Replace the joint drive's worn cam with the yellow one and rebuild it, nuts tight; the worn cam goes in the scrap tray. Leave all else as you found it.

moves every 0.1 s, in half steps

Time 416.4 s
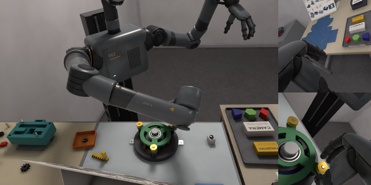C536 R517649394501600501454500589036t517520624i526573624m506573625r487540566e449580382 L609599489499600500445499583096t517513622i529394623m506393625r482393621e567625547

R499500501496394501500
R499500501496394501500
R500500500496394501500
R500500500496394501500
R500500500496394501500e519456526
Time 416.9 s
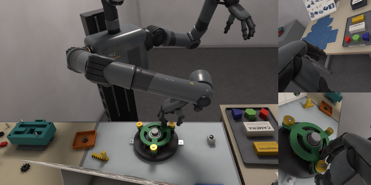C536 R517649395501600501401500512036t517520624i526573624m506573625r487540567e461576390 L609599489499600500445499583096t517513622i529394623m506393625r482393621e567625547

R500500500496394501500
R499498499497394500500
R499498499497394500500
R500498500497394500500
R500498500497396500500
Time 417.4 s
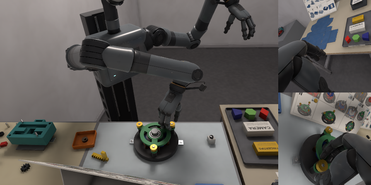C536 R517650394500600500436500423036t517520624i526573624m506573625r487540567e458563392 L609599489499600500445499583096t517513622i529394623m506393625r482393621e567625547

R500498500499396499500
R499498501499396499500e437462488
R497498500499396501500
R497498500499396501500
R499500499500396500500
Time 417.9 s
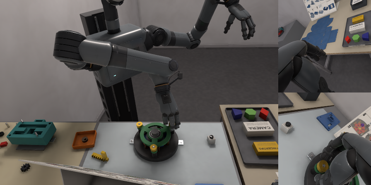C536 R518649395499600500529500404036t517520624i526573624m506573625r487540567e440555388 L609599489499600500445499583096t517513622i529394623m506393625r482393621e567625547

R499500499500396500500e406502478
R499500499499400499500
R499500499500406497500e424512489
R499500496501438499500
R500498494501476499500
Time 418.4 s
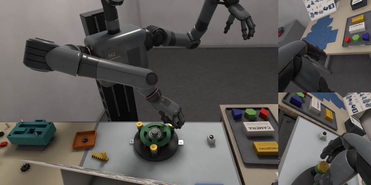C536 R517649395500600499591500458036t517520624i526573624m506573625r487540567e421557383 L609599489499600500445499583096t517513622i529394623m506393625r482393621e567625547

hold
hold
R501500499t500502500m500498500
R501502499500504500500t500507500i499494500m500493500
R501502499500506500500t500505500i499490500m500495500
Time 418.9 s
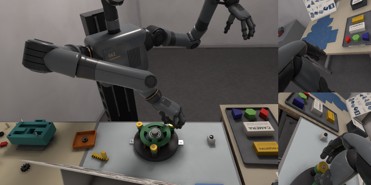C536 R517650394500600500591500459032t517523624i526572624m506571625r487540567e420558383 L609599489499600500445499583096t517513622i529394623m506393625r482393621e567625547

R500502500501510499500t500504500i499494500m500495500
R500500500500520500500t500504500i500496500m500495500e517488506
R500500500500536500500i500498500
R501502501501564501500t500501500i500501500
R501502501501592501500t502514496i499493498m500494497r500500499
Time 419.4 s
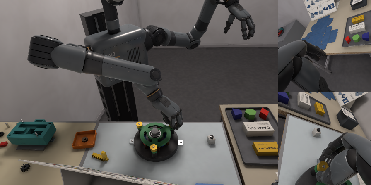C536 R518650394500600501575501433021t516527624i525565625m506565625r487540567e427555385 L609599489499600500445499583096t517513622i529394623m506393625r482393621e567625547

R501500501500604500500t504528490i499486496m500487494r500500497e592490523
R500500503500606500500t504532487i499484495m500485493
R500500503501606501500t504528489i499486495m500486494r500500497
R501500501501606501500t504527490i499485495r500500497
R500500503501606501500t503524492i499486496m500487495r500500497e576526523
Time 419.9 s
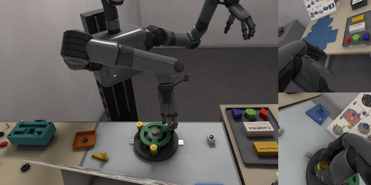C536 R518650394501600500487500401017t516530623i525564624m506564624r487540562e449557390 L609599489499600500445499583096t517513622i529394623m506393625r482393621e567625547

R500500503501606501500t503521493i499488497m500489496r500500497
R500500503501606501500t503517494i499490497m500490496r500500497
R497502503503606500500t502513496i499491497m500492497
R497502503503606500500t501510498i499493498m500493498r500501498
R500502503503606500500
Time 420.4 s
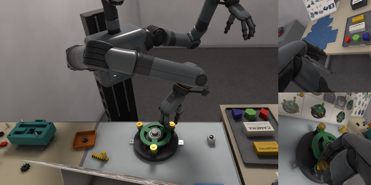C536 R518650394500600500410500457018t517529623i525564625m506564624r487540558e462568393 L609599488499600500445499583096t517513622i529394623m506393625r482393621e567625547

R500502503501604499500t500512497i499492498r500501499
R500502503501604499500r500501499e494536484
R500502503503606497500t500510497i500494498m500495498r500501499
R500502503503606497500t500509497r500501499
R500502503503606497500m500496499r500501499
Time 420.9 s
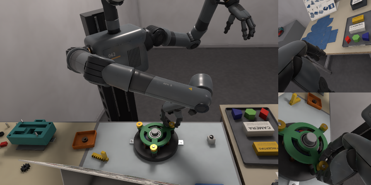C536 R517650394500600499414500551019t517528624i525564624m506563624r487542557e459578388 L609599488499600500445499583096t517513622i529394623m506393625r482393621e567625547

R501500501503606497500t500512497i500494498m500495498
R501500501503606497500t501518495i499491498m500493497e432504465
R503500500503604497500t501521493i499490497m500491496
R503500500501604499500i499489497
R503500500501604499500t501520494m500492497
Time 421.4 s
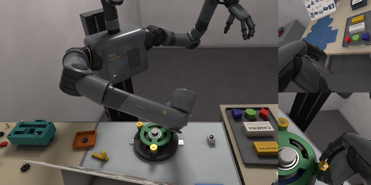C536 R517650394500600499495501600018t517529623i525564624m506563624r486543556e440579379 L609598489499600500445499583096t517513622i529394623m506393625r482393621e567625547

R501500499503606497500t501519494i499490497e406478486
R501498499503606497500
R503498497501606499500t501517495i499491497m500493497
R503498497500606497500
R503498497500604497500t502516496i499492498
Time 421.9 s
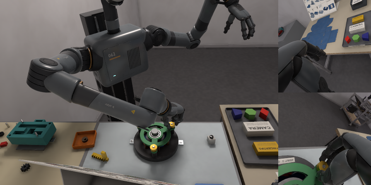C536 R517650395499600500580501559018t516529623i525564624m506563624r486543556e419569378 L609599489499600500445499583096t517513622i529394623m506393625r482393621e567625547

R503498497500598497500m500494498
R503496497500562497500
Rt501515496
Rt501514496i499493498m500494498
Rt501512497i500494498m500495498
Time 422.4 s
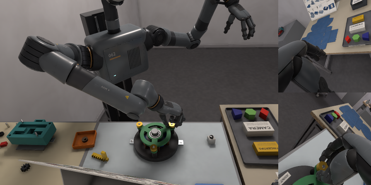C536 R517650395499600500599501516018t517528624i525564625m506563625r486543556e419556384 L609599489499600500445499583096t517513622i529394623m506393625r482393621e567625547

Rt501508498i500496499m500497499
Rt500503499i500498499m500499499
R503496497500498500500t500499500i500501500m500501500
R502496496501494499500t500499500m500501500
R502498496500490500500t500499500i500502500m500502500
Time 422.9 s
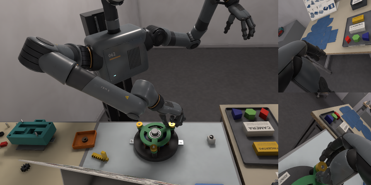C536 R518649394500600500598500518022t517526624i525565625m506564625r486543556e418557383 L609599489499600500445499583096t517513622i529394623m506393625r482393621e567625547

R500502500500480500500t500499500i500502500m500503500
R500502500500464500500t500495500i501505500m500506500r500499502
R499502499499436501500t500493500i501507500m500507500r500499505
R499502499499410501500t500495500m500506500r500497506e524564475
R500502500500396503500t500498500r500498506
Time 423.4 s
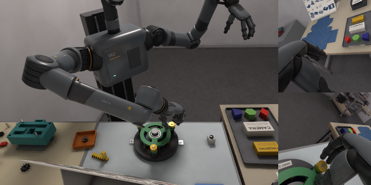C536 R517650394500600499579501561036t517520624i526573625m506572625r487541561e419570378 L609599489499600500445499583096t517513622i529394623m506393625r482393621e567625547

R503500503501394501500r500499505
R504502504500394500500t500501500r500500504
R503502503499394501500
R500500503497394503500
R500500503497394503500
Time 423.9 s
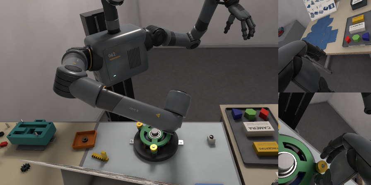C536 R518650394501600500493500600036t517520624i526573625m506573625r487540566e440579378 L609599489499600500445499583096t517513622i529394623m506393625r482393621e567625547

R500500503497394503500
R500500503497394503500
R500500503496394501500e568484538
R500500503496394501500
R499498501496394501500
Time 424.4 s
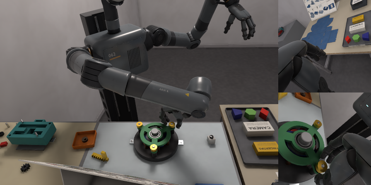C536 R518650394501600501413500549036t517521624i526573625m506573625r487540566e459578387 L609599489499600500445499583096t517513622i529394623m506393625r482393621e567625547

R500500500496394501500
R500500500496394501500
R500498500496394501500e506452521
R500498500494394500500
R500498500497394500500
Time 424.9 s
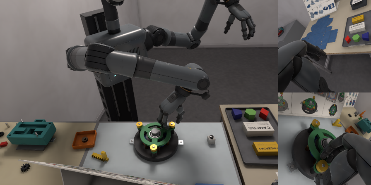C536 R518650394500600501407500463036t517521624i526573625m506573625r487540566e462568393 L609599489499600500445499583096t517513622i529394623m506393625r482393621e567625547

R500498500499394501500
R500498500497396500500
R499498501499396499500
R499498501499396499500e437462488
R497498500499396501500
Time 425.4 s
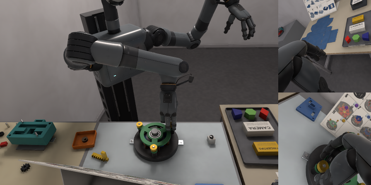C536 R518650394500600500480501402036t517521624i526573625m506573625r487540566e449557390 L609599489499600500445499583096t517513622i529394623m506393625r482393621e567625547

R499498499499396501500
R499500499500396500500
R499500499499398499500e409502478
R497500497499402499500
R499500499500408500500e424512486
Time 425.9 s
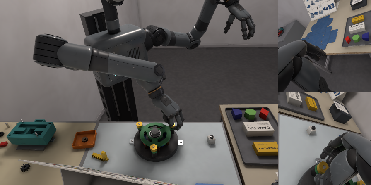C536 R518649394499600499576500435036t517521624i526573625m506573625r487540566e427556384 L609599489499600500445499583096t517513622i529394623m506393625r482393621e567625547

R499500499501436499500e455506495
hold
R500500497501496499500
R501500499
hold
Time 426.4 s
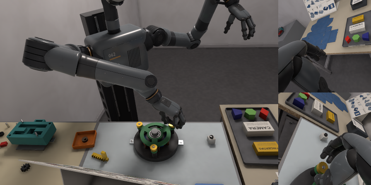C536 R518649394500600500592500460036t517521624i526573625m506573625r487540566e421557384 L609599489499600500445499583096t517513622i529394623m506393625r482393621e567625547

Rt500502500i500499500m500499500
R499502499t500506500i499493500m500495500
R499502499500502500500i499490500
R500502500500504500500t500505500i499495500m500495500
R499500501500508500500t500505500i500496500m500495500
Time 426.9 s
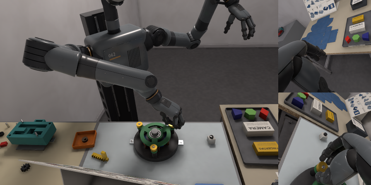C536 R518650394500600500591500458024t517526624i525565625m506568625r487540566e421557384 L609599489499600500445499583096t517513622i529394623m506393625r482393621e567625547

R499500501500518500500t500501500m500497500
R500502500501530501500t502518495i499490497m500492497r500500499
R500502500501554501500t504531487i499483494m500487493r500500497
R500500500501582501500t504532487i499483494m500486494
R501500501500600500500t504528489r500500497e588486522
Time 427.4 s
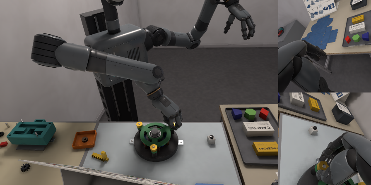C536 R517650394500600501566501425017t517530623i525564625m506564624r487540564e430555385 L609599489499600500445499583096t517513622i529394623m506393625r482393621e567625547

R501500501500604500500t503526490m500488495r500500497
R500500500500604500500t503523491i499485495m500489496r500500497
R499500501501604501500t503520493i499487496m500491497r500500497
R499500501501604501500t503517495i499489497m500492498r500500497e577522524
R499502501501602501500t502515496m500493498
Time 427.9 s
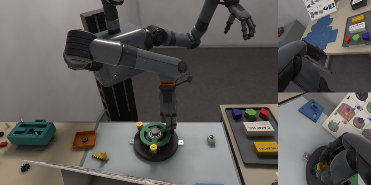C536 R518650394500600500475500403018t517530623i525564625m506565624r487540559e452557392 L609599489499600500445499583096t517513622i529394623m506393625r482393621e567625547

R499502501501602501500t502514496i499490497m500494498r500501498
R497502503503602500500t501512497i499491498m500495498
R497502503501602499500r500501499
R498502504501604499500r500501499
R498502504503602500500r500501499
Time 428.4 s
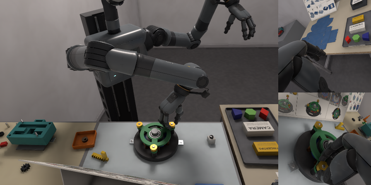C536 R518650394500600499406500465019t517529624i525564625m506564624r487541557e462568393 L609599488499600500445499583096t517513622i529394623m506393625r482393621e567625547

R500502503504602499500t500512497m500497499r500502499e501540486
R500502503503602497500t500511497i499492498
R500502503501604499500
R500502503501604499500
R500502503503604497500t500511497
